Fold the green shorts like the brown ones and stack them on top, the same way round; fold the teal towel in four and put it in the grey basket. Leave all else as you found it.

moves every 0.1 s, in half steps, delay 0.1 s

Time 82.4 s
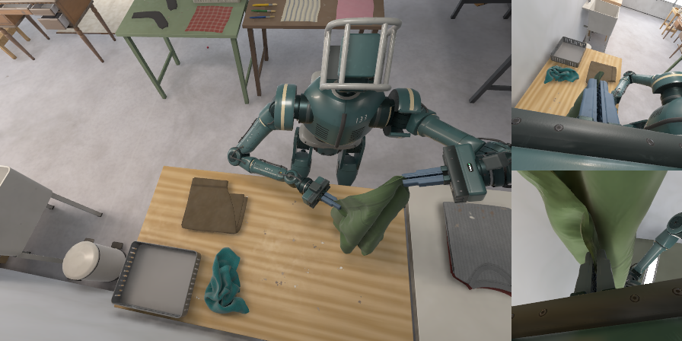C563 R551723318571473435567501574003e452758395 L568642307409542508508500600003e651678335

Re483474483
R499500499e481468482
Re481462479
Re480456475
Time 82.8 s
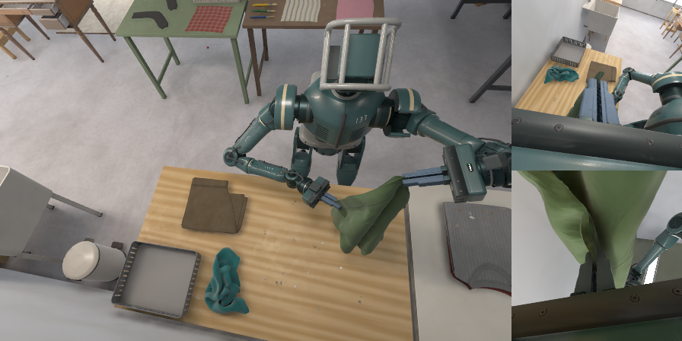C563 R551723318571473435567501574003e448752391 L568642307410542508508500600003e651678335

Re480452472
R497498500e481448473 L503498500
R493492501500500503500e481454485 L506494500499500499500
R486486500503500508500e480456495 L510492498499498499500
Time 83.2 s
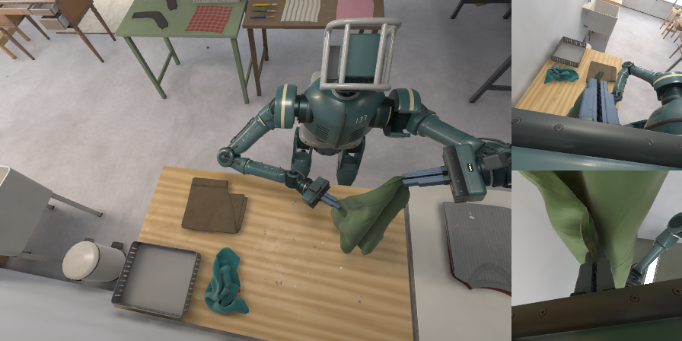C563 R551723318571473435567501574003e443742386 L568642307410542508508500600003e651678335

R482478499504500513500 L514492497
R477470497504500518500 L518490496499496499500
R473466496506500523500 L523488494499496499500
R470464496506498523500 L524490493499496499500
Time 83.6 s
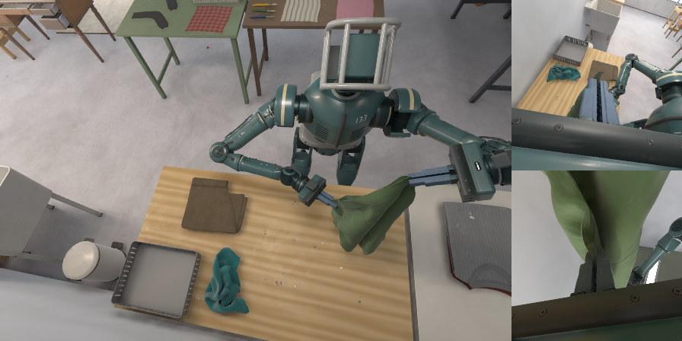C563 R547718317573481435567505574003e438729385 L571640306410543505506501600003e651677336

R469464498506498523500 L523492494497496497500
R469466495506500523500 L523494494499496496500
R470466496506500523500 L520496494499496496500
R473468496506500523500 L518498493499496499500
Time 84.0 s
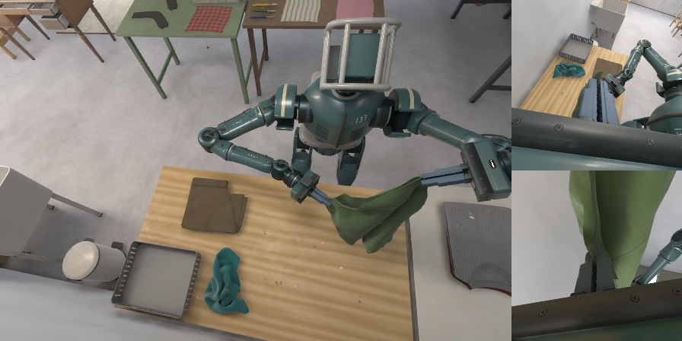C563 R540710317576497435565513575003e432708389 L576639305411545502503502600003e652675337

R476470496506500523500 L518498493499494499500
R476470496504500521500 L518500493499494499500
R474470495504500521500 L517502494497496497500
R474472495507498521500 L514506494497496497500
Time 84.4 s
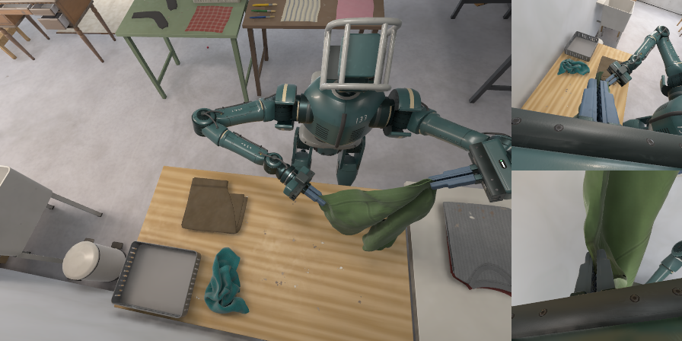C563 R534704316575513435562520576003e432687395 L580639303412547498499503600003e654675338

R474472495506500523500 L515510493500496497500
R474470495505500524500 L518514493500496497500
R476470496504500521500e533432535 L515514493497496497500
R477476497504500518500e517466525 L511514494497496497500
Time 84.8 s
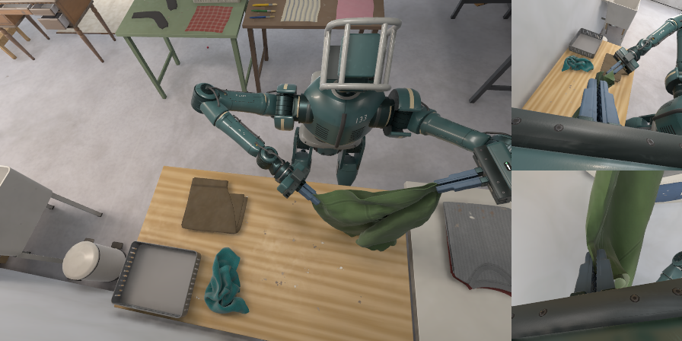C563 R529698315572528437558526577003e440665404 L583641301413549495496504600003e656676339

R474482495504500518500e513476518 L508516494499496499500
R476480493506500520500e516476515 L511518494499496499500
R480478495506500523500e519474513 L515522493500496497500
R479474493505500524500e520474511 L514526491499494496500
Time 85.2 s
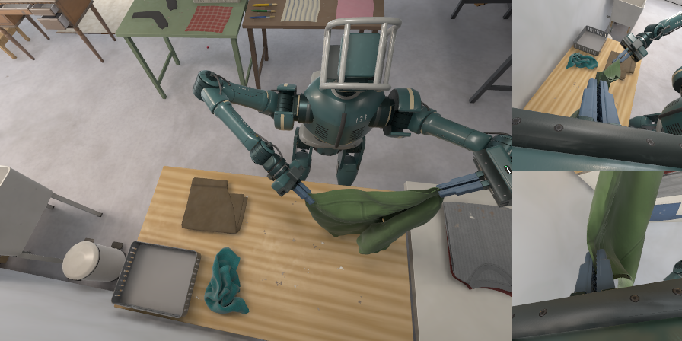C563 R524693314567540438553531579003e443658408 L586645300414550491493506600003e659679340

R479474493505500524500e518478504 L513526493497494497500
R482474493506500523500e517482500 L513526493499496499500
R483474492506500523500e517484494 L513526493499496499500
R484476490506498525500e517484488 L511530491499496496500
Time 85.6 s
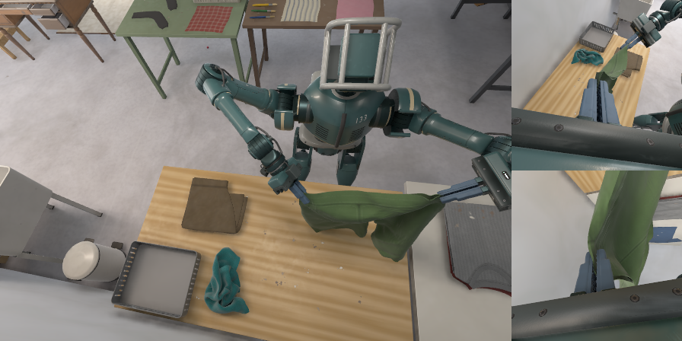C563 R519687313559555440547537580003e447653410 L589650298415552488490507599003e663682341

R484476490506498525500e515486484 L511532491499494496500
R486476492506500523500e515488481 L510536490497494497500
R487476490506500523500e517488480 L508538491497496497500
R489476489505498524500e520488477 L510540493497496497500
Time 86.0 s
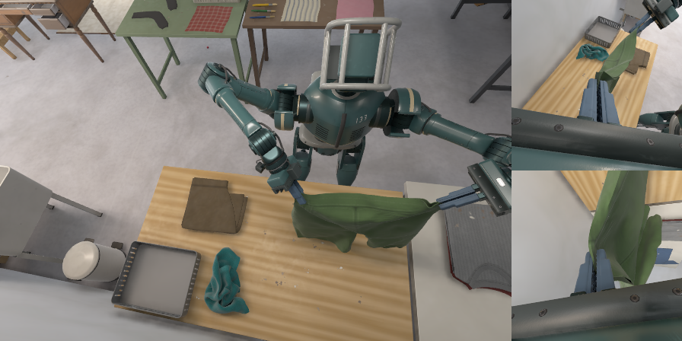C563 R516682311548567444540540582003e451650406 L591658296417554483486508599003e667686343

R489476489505498524500e520488474 L508546491500494497500
R489478489506500523500e519490471 L508546491500494497500
R490480490504500521500e519494471 L507542493497496497500
R494484492503500517500e517496477 L506534494
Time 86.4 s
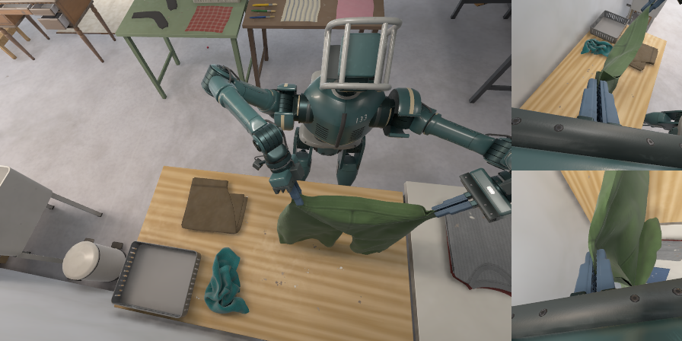C563 R513677309535577447532543584003e455648401 L593668294419555480482510598003e671691345

R496488493502500513500e513496481 L506526494499498499500
R497492497501500507500e507498487 L503516497
L501506499501498499500
L500500500
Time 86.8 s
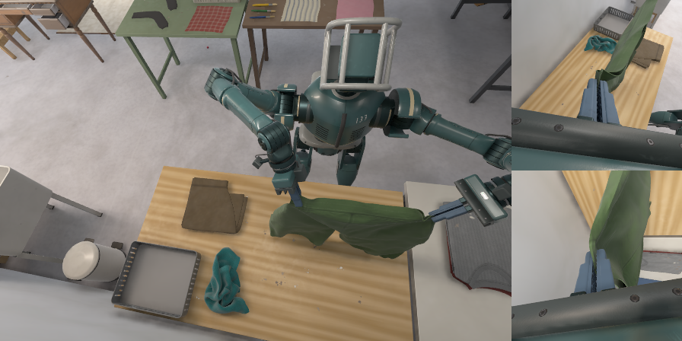C563 R512674307527582449528544585003e457647397 L594674293420555478481511598003e673695347

R500498500
hold
hold
hold
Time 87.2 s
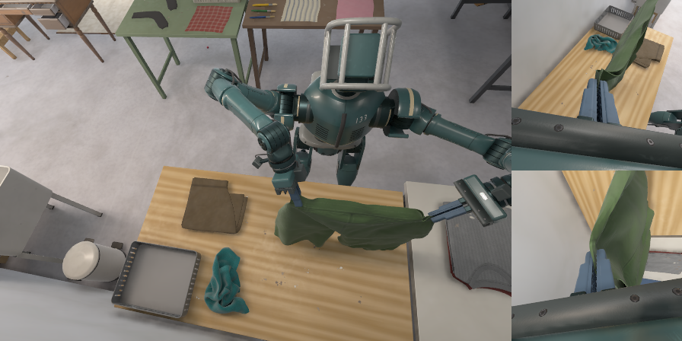C563 R512674307528582449528544585003e457647397 L594674293420556478481510598003e673694347

hold
hold
hold
hold
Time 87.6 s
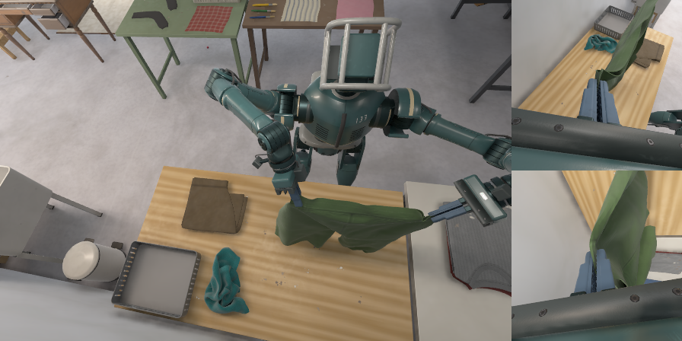C563 R512674307528582449528544585003e457647397 L593674293420556478481511598003e673694347

hold
hold
hold
hold
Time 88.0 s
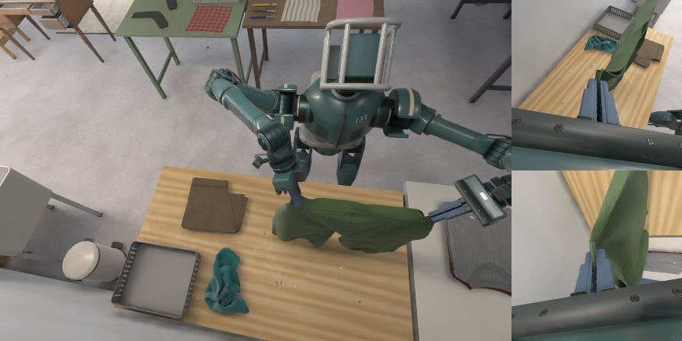C563 R512674307528582449528544585003e457647397 L593674293420556478481511598003e673694347

hold
hold
hold
hold
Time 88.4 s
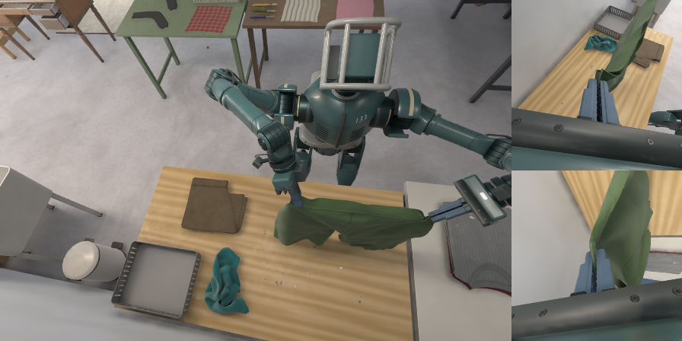C563 R512674307528582449528544585003e457647397 L593674293420556478481511598003e673694347

hold
hold
hold
hold
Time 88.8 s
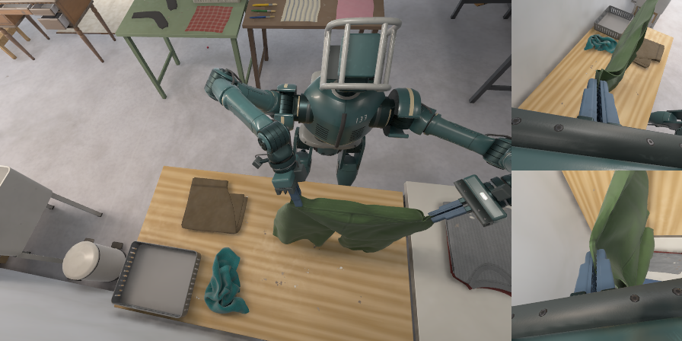C563 R512674307528582449528544585003e457647397 L593674293420556478481511598003e673694347

hold
hold
hold
hold
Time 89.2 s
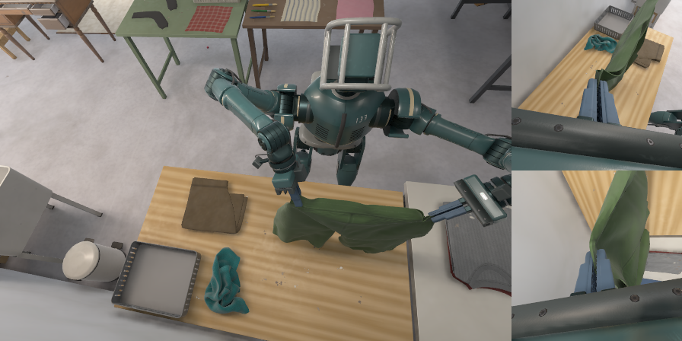C563 R512674307528582449528544585003e457647397 L593674293420556478481511598003e673694347

hold
hold
hold
hold
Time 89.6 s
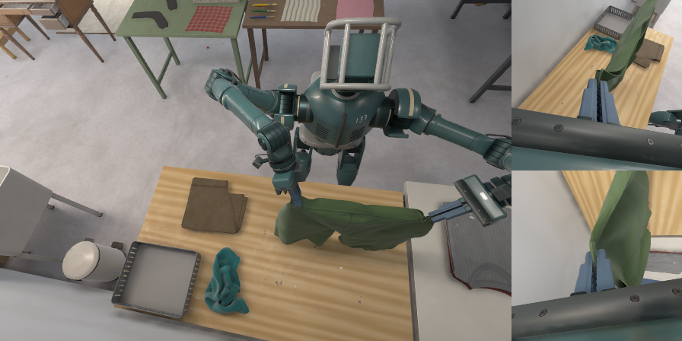C563 R512674307528582449528544585003e457647397 L593674293420556478481511598003e673694347

hold
hold
hold
hold
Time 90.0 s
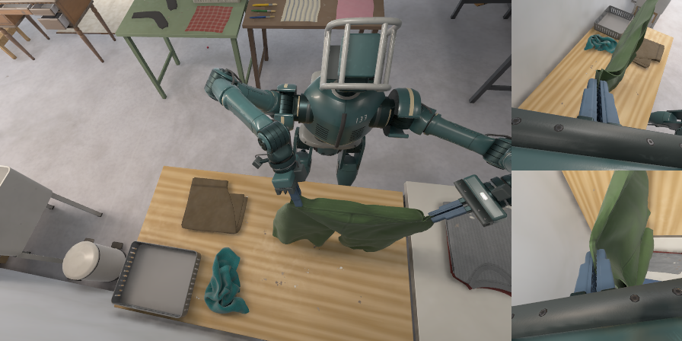C563 R512674307528582449528544585003e457647397 L593674293420556478481511598003e673694347

hold
hold
hold
hold
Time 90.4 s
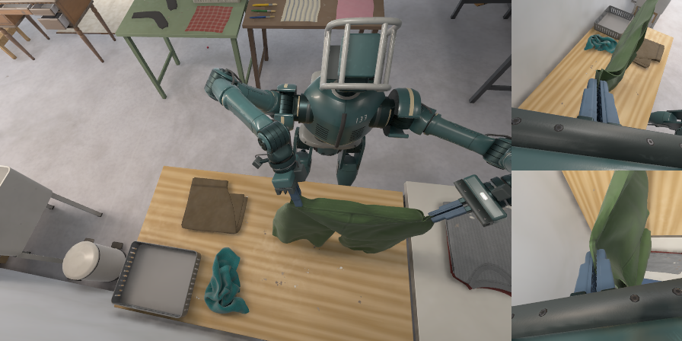C563 R512674307528582449528544585003e457647397 L593674293420556478481511598003e673694347

hold
hold
hold
hold
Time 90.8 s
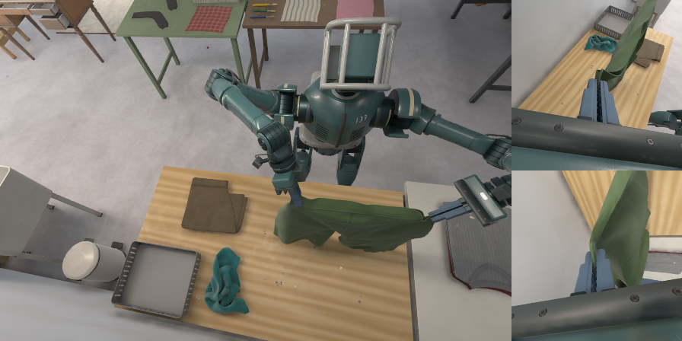C563 R512674307528582449528544585003e457647397 L593674293420556478481511598003e673694347

hold
hold
R496500501 L503498500
R493500501e493506496 L506498500
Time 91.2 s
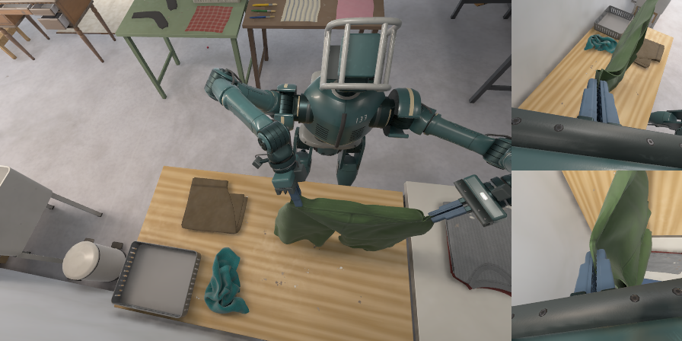C563 R512674307528582449528544585003e457647397 L593674293420556478481511598003e673694347

R492498503e490510493 L508500500
R492498503e490512493 L510500498
R490500502500500503500e491510494 L510500498
R500500500500500500500e503496500 L499500501
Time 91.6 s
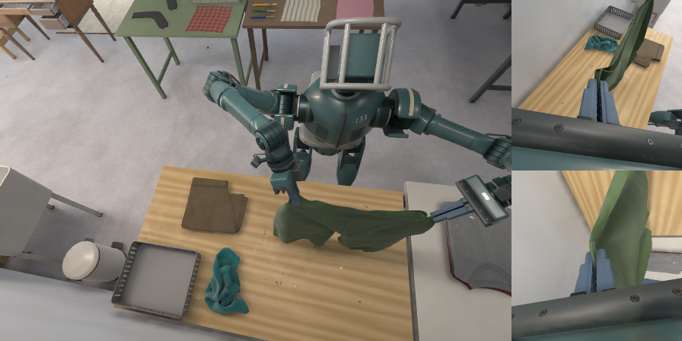C563 R511674308528581449528544586003e455649396 L595674293420556478481511598003e674695348

hold
hold
L503498500
hold
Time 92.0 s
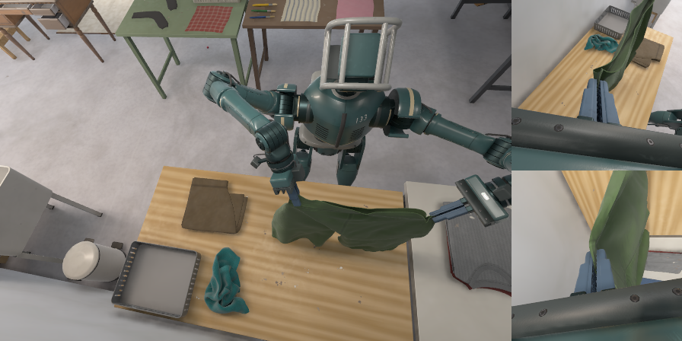C563 R511674308528581449528543586003e455649396 L594674293420556478481511598003e674695348

hold
hold
hold
hold
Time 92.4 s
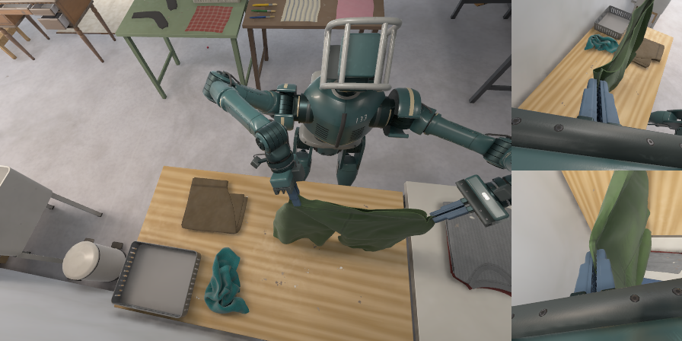C563 R511674308528581449528544586003e455649396 L594674293420556478481511598003e674694348

hold
hold
hold
hold
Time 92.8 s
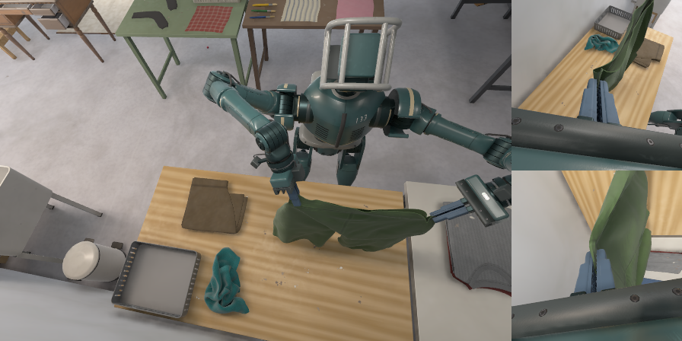C563 R511674308528581449528544586003e455649396 L594674293420556478481511598003e674694348

hold
hold
hold
hold
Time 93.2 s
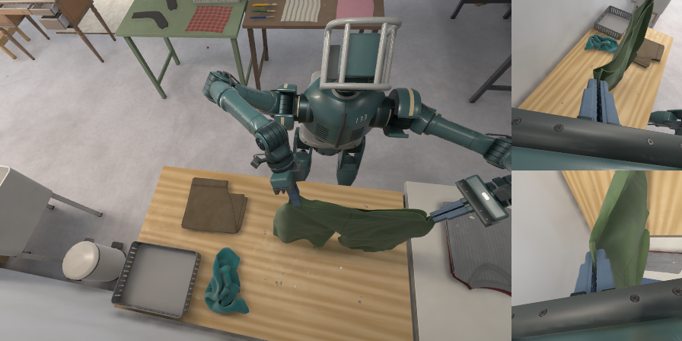C563 R511674308528581449528544586003e455649396 L594674293420556478481511598003e674694348

hold
hold
hold
hold
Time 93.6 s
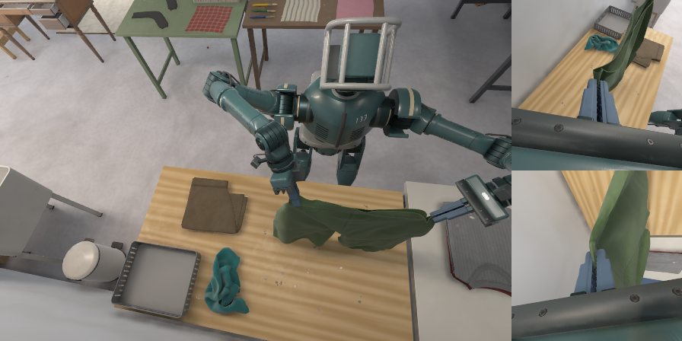C563 R511674308528581449528544586003e455649396 L594674293420556478481511598003e674694348

hold
hold
hold
hold
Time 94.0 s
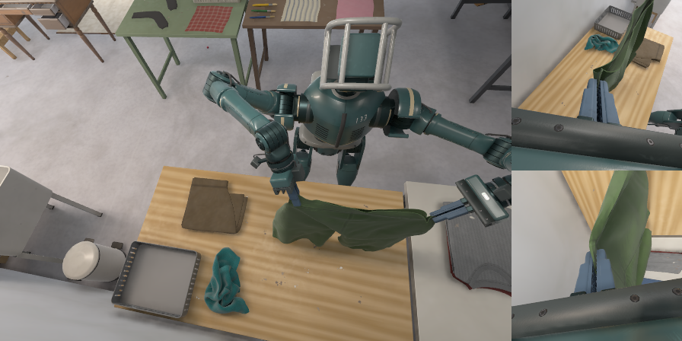C563 R511674308528581449528544586003e455649396 L594674293420556478481510598003e674694348

hold
hold
hold
hold
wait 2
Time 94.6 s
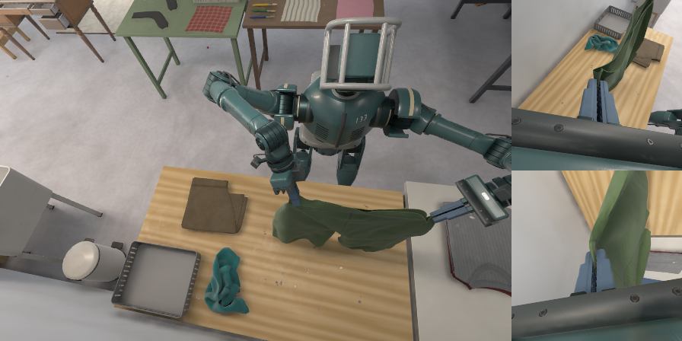C563 R511674308528581449528544586003e455649396 L594674293420556478481510598003e674694348

hold
hold
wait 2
R500498486497500503500e503504486 L501498487499498501500
R500498472496502504500e504510473 L501498473499496501500
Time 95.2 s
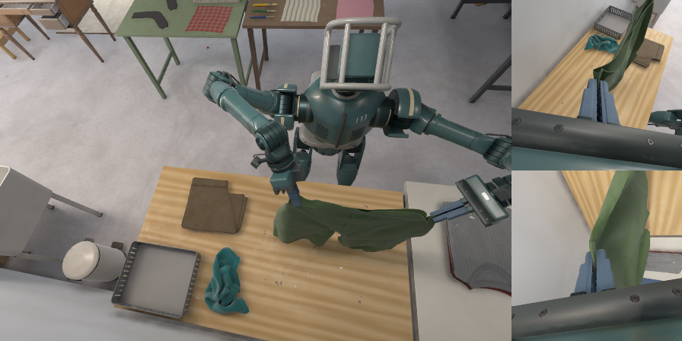C563 R511674308528581449528544586003e455649396 L594674293420556478481510598003e674694348

R501500456494504503500 L502500455499492501500
R502500443490504502500 L502500443497488503500
R502498435487502502500 L502498435497488503500
R501498428486504503500 L502498429497486503500
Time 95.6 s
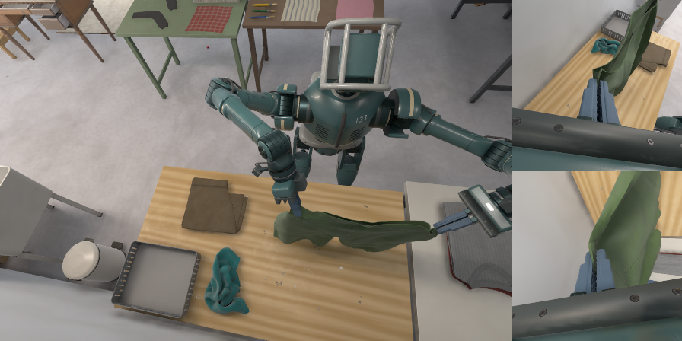C563 R512674298526580445529548583003e458650389 L594674284420554473475511596003e671694345

R499500426487504504500 L499498426497486506500
R498498425486504503500 L499498426497486506500
R495498425486504503500e529502464 L498498428496484504500e471488481
R494500427486504503500 L494498427496484504500e469484478
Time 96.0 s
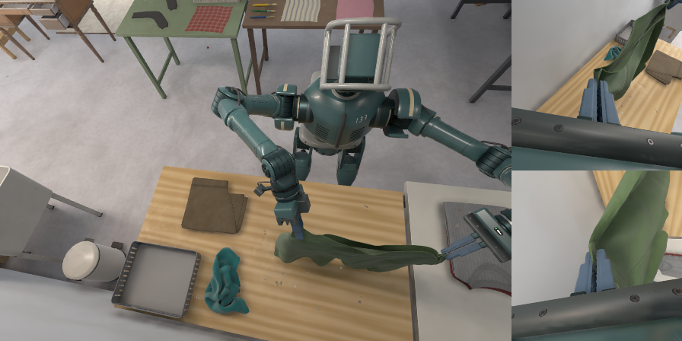C563 R512674282523575438530556578003e463652380 L594674268421551465466511593003e664693339

R491500427486506503500 L492500428496486504500
R488502427487506504500 L491504429496488501500
R488508427489504503500 L489508428493488499500
R489512431492504503500 L491512429493488499500
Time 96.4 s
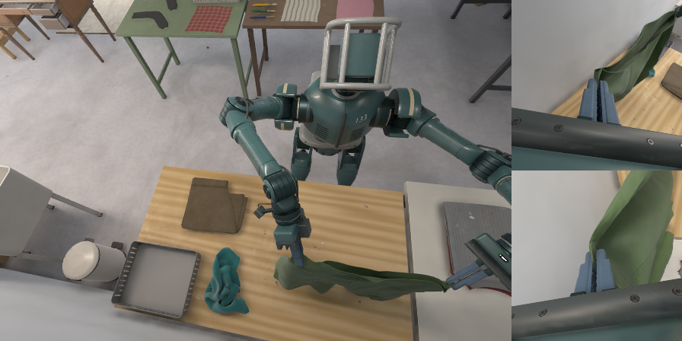C563 R510674266519569430531563571003e470654371 L592674252424548456457513589003e656691334

R488518432492504503500 L491518432493490499500
R488524435490504504500 L491524435493490499500
R489534445490506504500 L492534442491488497500
R492544459490506504500 L494544458490490496500
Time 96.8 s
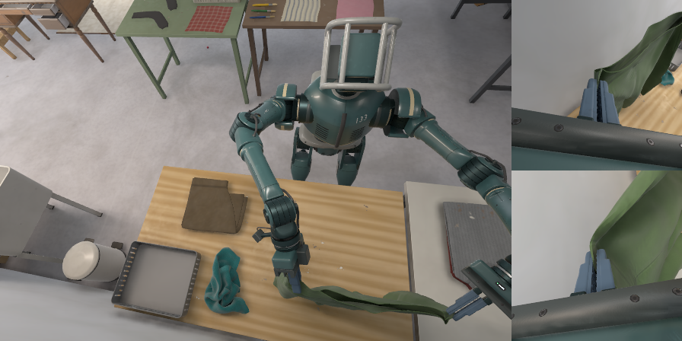C563 R507679251515565426531568567003e476660361 L589679237428546449450517585003e645690329

R498554490497502503500 L500554489493502493500e514526503
R502562521 L506560520494512489500
R505560538503500500500e471486524 L507560538496514487500
R505558544506500500500e471490524 L508560544497514489500
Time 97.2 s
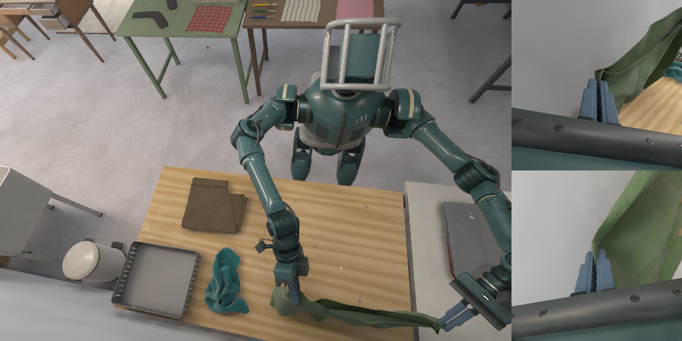C563 R507691247513564424531570564003e475663360 L589690233430547446452525584003e647696328

R506556545506500500500e466498520 L509560545497516489500
R506558545507498501500e463506517 L509558545496518487500
R505554547506496506500e466510515 L508554547493520487500
R506550545504494507500 L509552548490522487500
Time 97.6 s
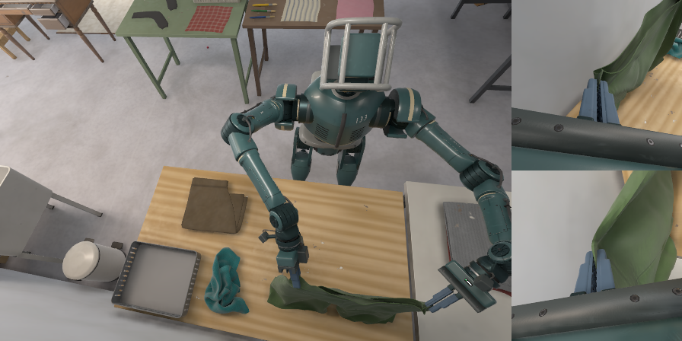C563 R508704257513567427531568567003e467663365 L590703242429552453464531588003e657703333

R508550547506492508500e472512512 L509552548487524487500
R506548548507492510500e473514510 L509548548486524486500
R506548548507492507500e480506512 L510546549487524487500
R508546549507492507500e479510510 L512546551487524487500
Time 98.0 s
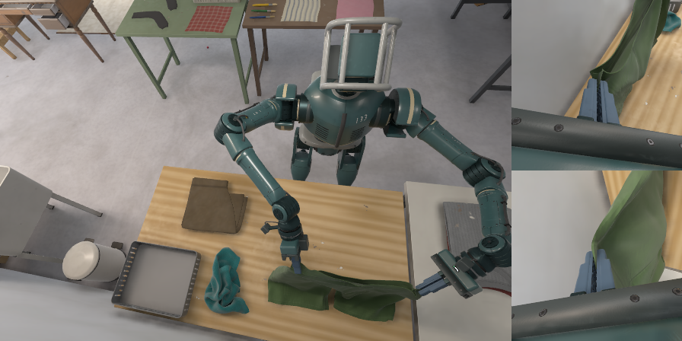C563 R510715267513570430523566571003e461665367 L592715252426554460483542589003e664710338

R508544549506492508500e475518509 L510546552487524487500
R506544551506492508500 L509544551487524487500
R506542551507492510500 L510544552486524486500
R508542552507492510500 L511544555486524486500
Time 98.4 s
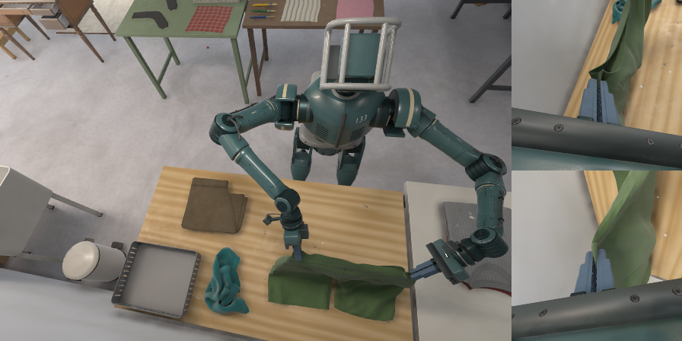C563 R511724276514573433516565575003e456668370 L594724262425557466500551586003e671714344

R508542552506492508500e482516507 L511544555487524487500
R506544554506492508500e479522504 L511542555487524487500
R506544554506492508500 L509542554487524487500
R508542552507492510500 L511542555487524487500
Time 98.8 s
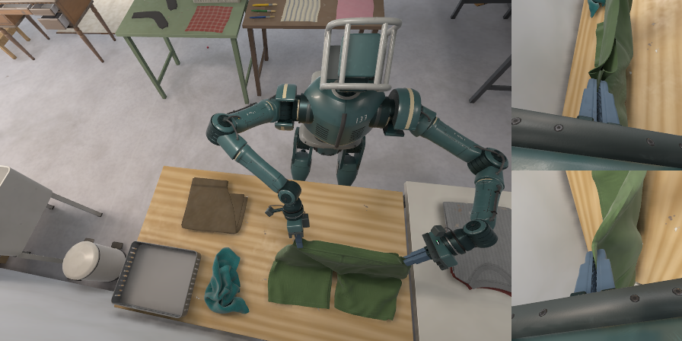C563 R514735289513578438506562579003e453671371 L596735275425561474522560577003e677717351

R508544555507492510500 L512544556486524486500
R508544555506492508500 L511544555486524486500
R508542552507492507500e489522497 L509544554487524487500
R508544552509492508500e489528494 L511546555487524487500
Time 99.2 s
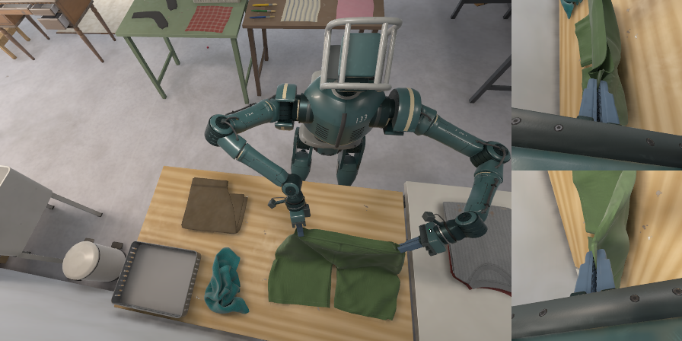C563 R515744300512581442497558581003e451672372 L598744286427565480540564565003e681718358

R508546552507490510500e494520494 L511546555489524486500
R508546555506490508500e499514493 L511548555489524486500
R509548556509488508500e501512490 L511550555489524489500
R508550555510486507500 L511550555490524490500
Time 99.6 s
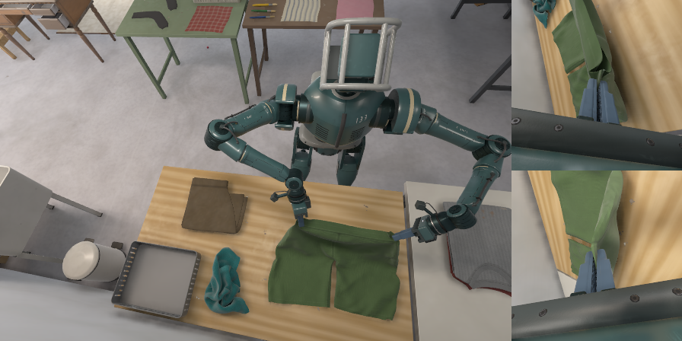C563 R517755312510584447488554584003e450677370 L600754298430571487557565550003e685717364

R508552555511486508500e494532489 L511550555493524490500
R509550554511486508500e497536486 L509550554493522490500
R509548554509486508500 L509550554491522489500
R509550556509486508500 L511550555491522489500
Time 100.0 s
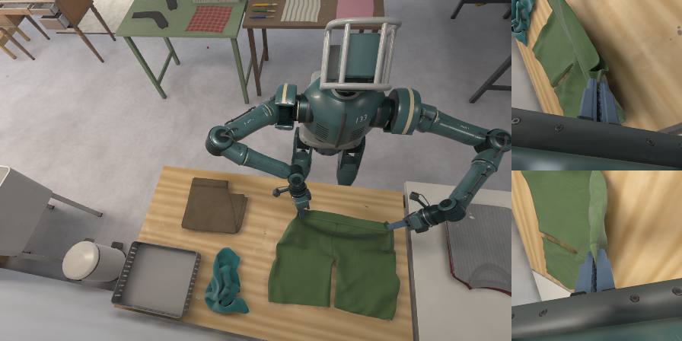C563 R519766324511589455477546586003e449683368 L602766310434575494569564535003e688716370

R508550555510486507500 L510550552493522490500
R508548552510486507500e500546486 L509550554493522490500
R508548555510486507500 L509550554493522490500
R508548555510488507500 L509550554493522490500
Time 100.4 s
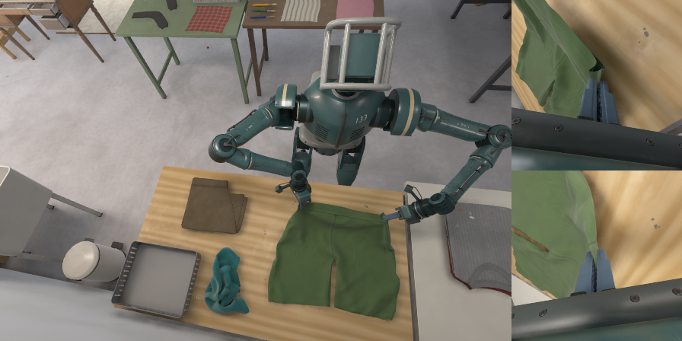C563 R521777336510592462465539585003e450691364 L604777322439579500578560518003e690716374

R509548556509488508500 L511548555491522492500
R508548555509486508500e513554484 L511548555491520492500
R509546556510486507500e510556487 L511548555493520490500
R509544556510486507500e514548489 L509546556493518490500e500502506
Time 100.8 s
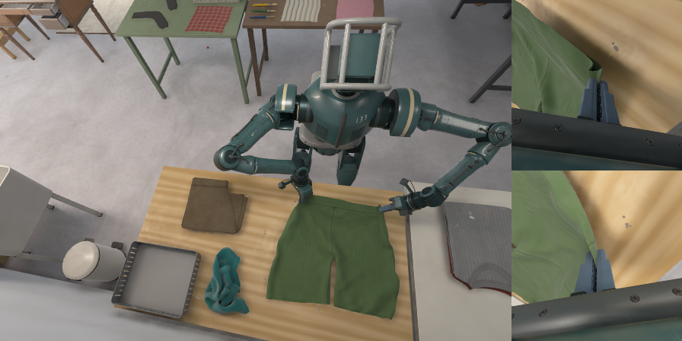C563 R524788348508595470455531584003e453701360 L606788334445583504583555502003e691715377

R508544558510484507500e510558493 L509546556496514490500e501498507
R509542556509486506500e507562499 L511542555497510492500
R508540552507488504500e513550496 L509540554497510492500
R506534548506488503500e510546501 L510534547497508492500
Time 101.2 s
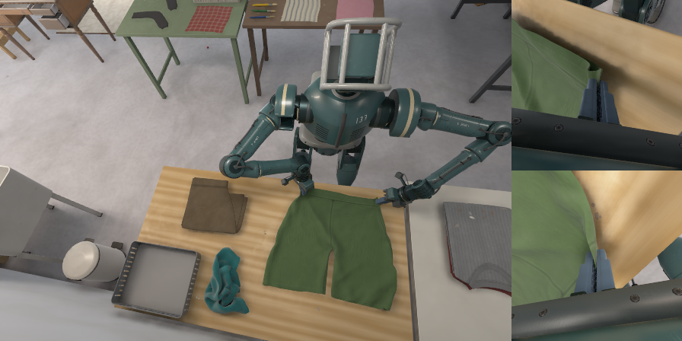C563 R526798360507597477445523580003e455714359 L608798346451587507586549490003e691715378

R506526537506490503500e500544508 L507526535499506493500
R502518527504492501500e502532510 L505518527
R500510514e501514504 L503510514
hold
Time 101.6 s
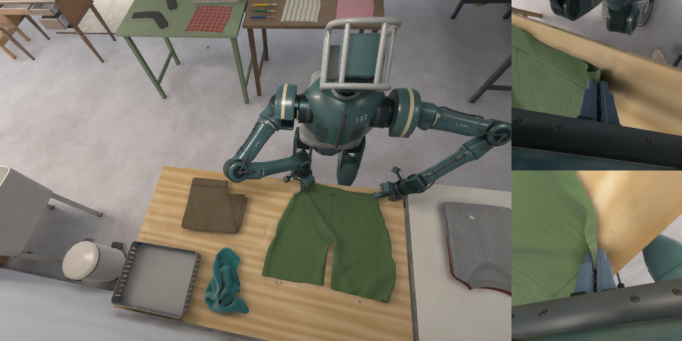C563 R527804368507598481438519576003e456723360 L610804354455589508588545485003e691715379

R499502501501500501500
hold
R500500500
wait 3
L500500500500502500522
